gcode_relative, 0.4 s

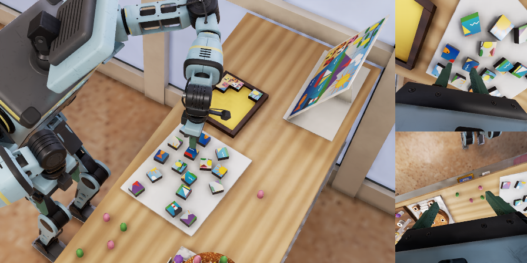R 357 -244 224, 0 0 -100, 0 100 0, 110. L 483 203 63, -1 0 -100, 32 -95 -1, 43. Base. Camera 1023 -700 1579, -29 50 -81, 82 57 5

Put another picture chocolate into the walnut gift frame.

T2 G91 G1 X5.1 Y-21.8 Z-12.2 A0.1 B0.1 C-11.4 S43.0
